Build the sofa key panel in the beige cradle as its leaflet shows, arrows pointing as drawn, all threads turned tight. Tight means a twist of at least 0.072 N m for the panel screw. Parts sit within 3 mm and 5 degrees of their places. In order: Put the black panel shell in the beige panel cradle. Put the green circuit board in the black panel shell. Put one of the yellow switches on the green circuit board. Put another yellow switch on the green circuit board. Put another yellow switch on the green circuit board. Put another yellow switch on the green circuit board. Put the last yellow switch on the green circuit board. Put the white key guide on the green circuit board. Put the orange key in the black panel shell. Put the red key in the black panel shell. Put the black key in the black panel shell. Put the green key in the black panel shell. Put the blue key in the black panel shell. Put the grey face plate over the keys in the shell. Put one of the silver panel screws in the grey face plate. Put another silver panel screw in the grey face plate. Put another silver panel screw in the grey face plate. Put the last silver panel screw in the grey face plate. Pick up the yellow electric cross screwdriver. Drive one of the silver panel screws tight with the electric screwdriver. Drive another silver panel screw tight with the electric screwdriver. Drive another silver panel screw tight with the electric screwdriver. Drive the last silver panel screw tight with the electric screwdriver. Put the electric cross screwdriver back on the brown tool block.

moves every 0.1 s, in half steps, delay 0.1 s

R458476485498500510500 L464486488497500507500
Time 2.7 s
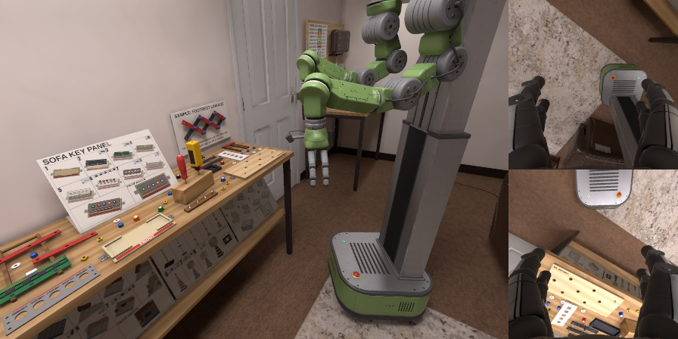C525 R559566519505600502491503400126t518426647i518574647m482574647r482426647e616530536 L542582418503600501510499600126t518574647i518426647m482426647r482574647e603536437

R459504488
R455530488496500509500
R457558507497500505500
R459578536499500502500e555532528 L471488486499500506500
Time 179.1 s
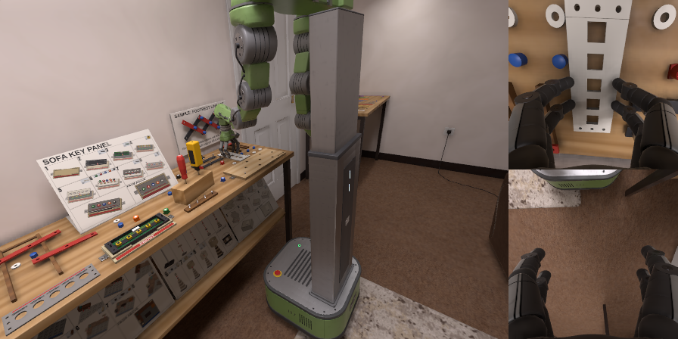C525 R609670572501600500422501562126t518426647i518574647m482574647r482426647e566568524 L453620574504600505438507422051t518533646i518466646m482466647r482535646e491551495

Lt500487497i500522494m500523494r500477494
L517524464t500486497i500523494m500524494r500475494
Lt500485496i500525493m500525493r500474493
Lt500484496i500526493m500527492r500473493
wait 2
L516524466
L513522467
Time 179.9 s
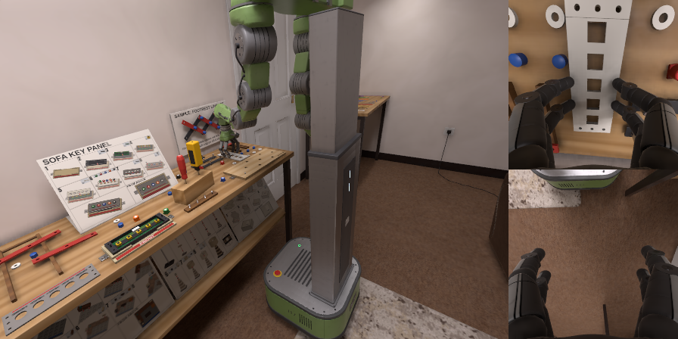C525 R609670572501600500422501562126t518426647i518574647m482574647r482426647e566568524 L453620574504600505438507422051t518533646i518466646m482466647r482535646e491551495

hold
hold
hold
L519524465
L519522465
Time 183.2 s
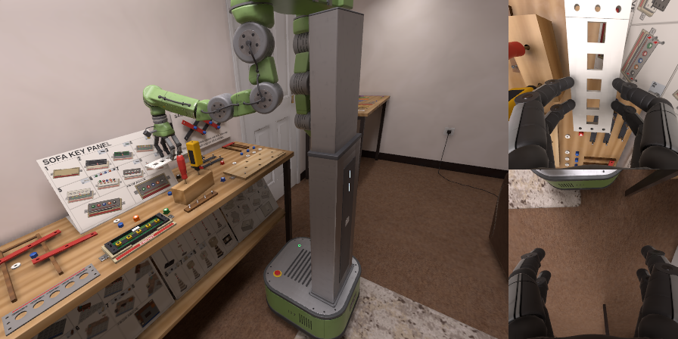C525 R609670571501600500422501562126t518426647i518574647m482574647r482426647e566569524 L394585487501600502419500558051t518533646i518466646m482466647r482535646e475533461

L495548387e434498489
L491548381499502497500e428500484
L490552376e425500481
L488548375499500497500
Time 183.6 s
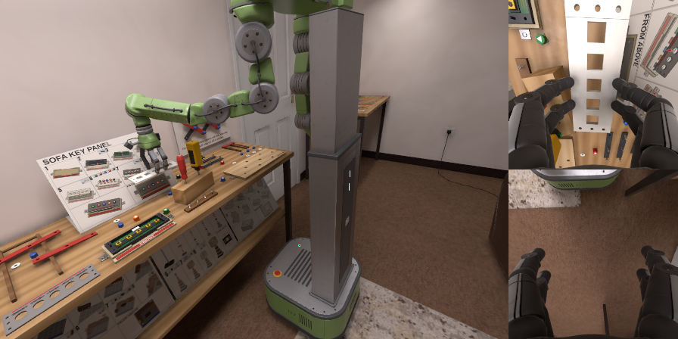C525 R609670572501600500422501562126t518426647i518574647m482574647r482426647e566568524 L387589467500600502422499562051t518533646i518466646m482466647r482535646e472533455

L487548377
L484544378500500500500
L482542381499498502500
L484538387498498504500
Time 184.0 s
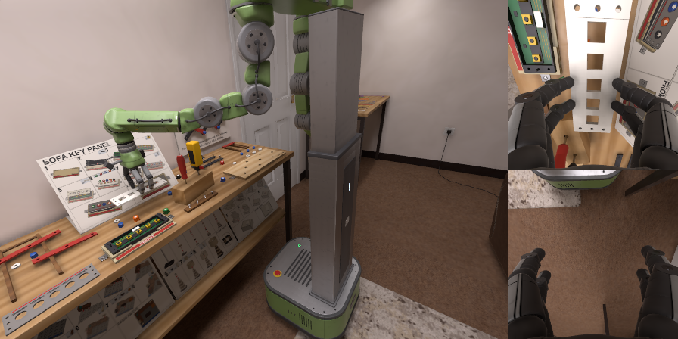C525 R609670571501600500422501562126t518426647i518574647m482574647r482426647e565569524 L380599438501600502422500562051t518533646i518466646m482466647r482535646e463533443

L486530397
L488524408498500504500
L492522423
L496518438498500504500
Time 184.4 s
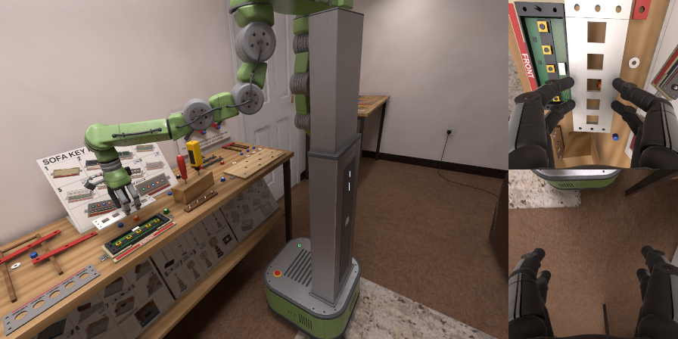C525 R609670571501600500422501562126t518426647i518574647m482574647r482426647e565569524 L376604420500600502422499562051t518533646i518466646m482466647r482535646e458532436

L501512456
L505508469
L508502484e444482507
Re501500487 L507496490499500502500e447488510
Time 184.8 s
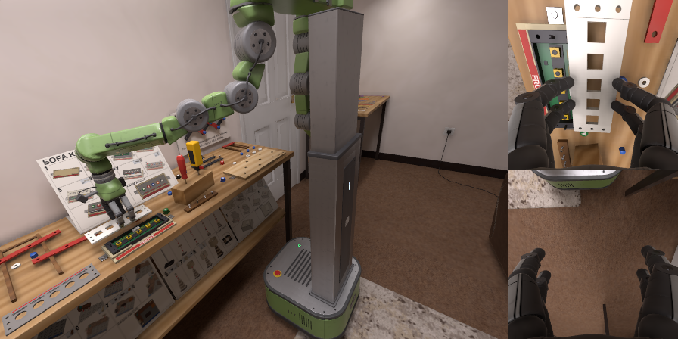C525 R609670571501600500422501562126t518426647i518574647m482574647r482426647e566569524 L375609411500600502422499562051t518533646i518466646m482466647r482535646e454531431

hold
L502486496
hold
hold
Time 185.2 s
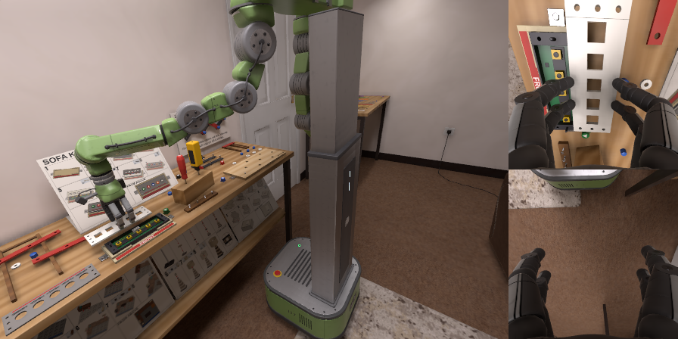C525 R609670571501600500422501562126t518426647i518574647m482574647r482426647e565569524 L375609410500600502422499562051t518533646i518466646m482466647r482535646e454533430

L534498494497498501500
L559500488
L569500486497496501500
L566502487
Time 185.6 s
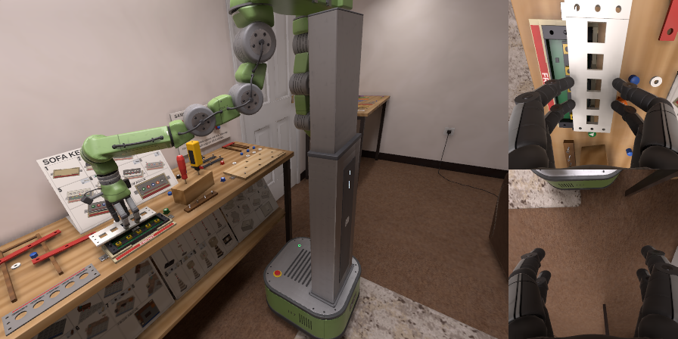C525 R609670571501600500422501562126t518426647i518574647m482574647r482426647e565569524 L383609409499600500421499561051t518533646i518466646m482466647r482535646e462537432

L556506489500498500500
L539508492500498500500
L524506496
hold
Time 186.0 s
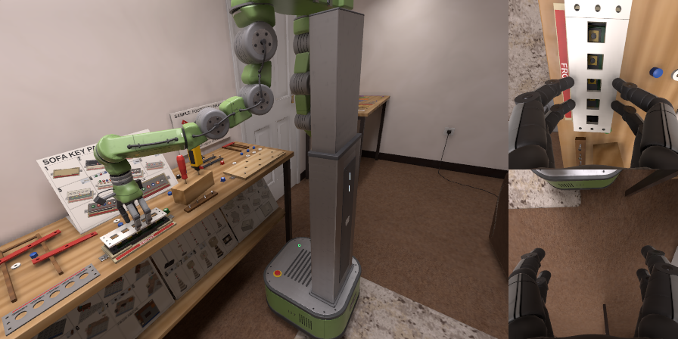C525 R609670571501600500422501562126t518426647i518574647m482574647r482426647e565569524 L390610407499600500420499560051t518533646i518466646m482466647r482535646e469540433

hold
hold
hold
L510502498
L510504498
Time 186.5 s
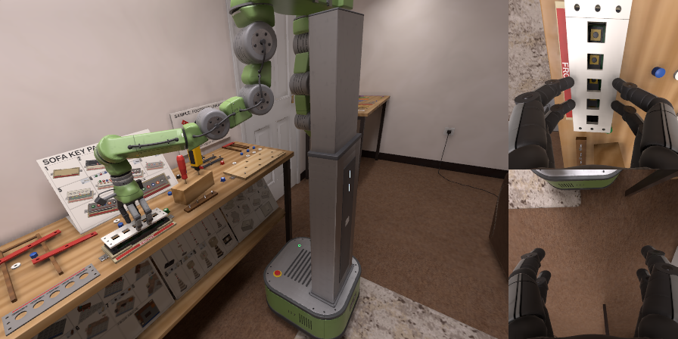C525 R609670571501600500422501562126t518426647i518574647m482574647r482426647e565569524 L391610407499600500420500560051t518533646i518466646m482466647r482535646e469541433

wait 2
L507500499
hold
L507502499
L507506499
L507508499
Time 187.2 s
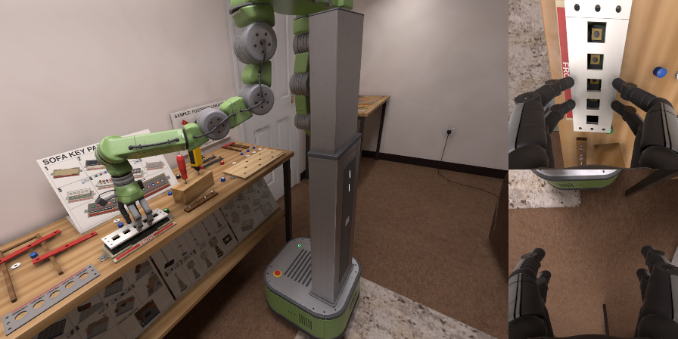C525 R609670571501600500422501562126t518426647i518574647m482574647r482426647e565569524 L391611407499600500420500560051t518533646i518466646m482466647r482535646e469541433

L505510498
L505512498
L507516499
L509516500t500510503i500486504m500485505r500513504
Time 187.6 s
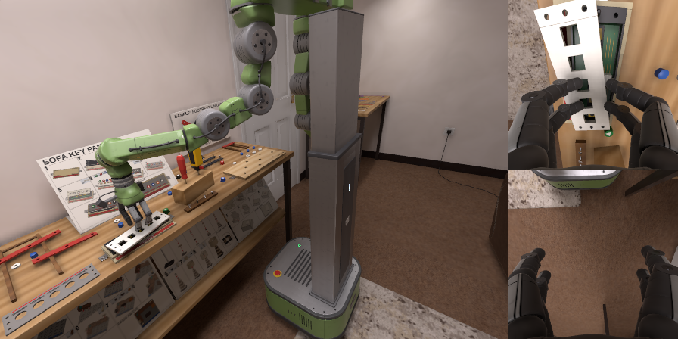C525 R609670571501600500422501562126t518426647i518574647m482574647r482426647e565569524 L391613407499600500420500560015t518519642i518488641m482488640r482513641e469542433

L507508499t500512504i500480506
Lm500478507
Li500492502m500485503r500508502
L507500499m500489502
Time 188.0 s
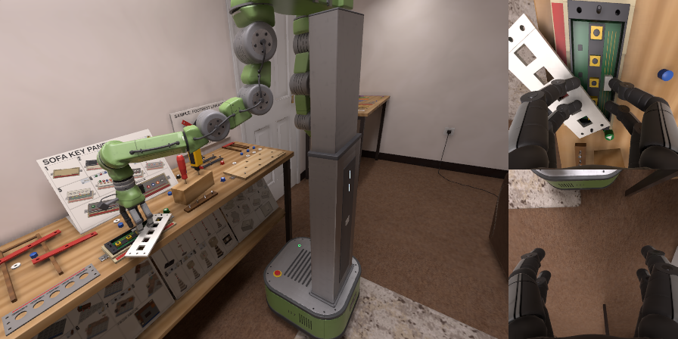C525 R609670571501600500422501562126t518426647i518574647m482574647r482426647e565569524 L391614407499600500420500560040t518529646i518473646m482474646r482527646e469542433

L507502499
R505502498
hold
Lm500498500
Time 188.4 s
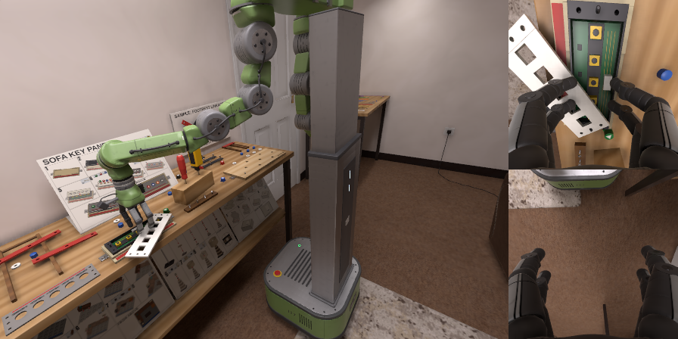C525 R609670571501600500422501562126t518426647i518574647m482574647r482426647e565569524 L391614407500600499420500560043t518530646i518470647m482466647r482530647e469542433

L508504497m500499500
L507506499500502500500m500500501
L504504500500506500500m500501500
L501504503500510500500m500502501
L500504504501512503500
L500504504501512503500m500504500
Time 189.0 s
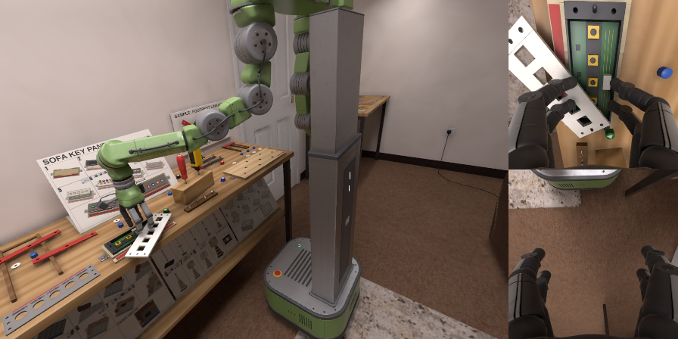C525 R609670571501600500422501562126t518426647i518574647m482574647r482426647e565569524 L390614408500600499423500564043t518530646i518470647m482465647r482530647e468541433

L500504504499512502500m500505500
L501504503500508500500m500506499
hold
Lm500506499
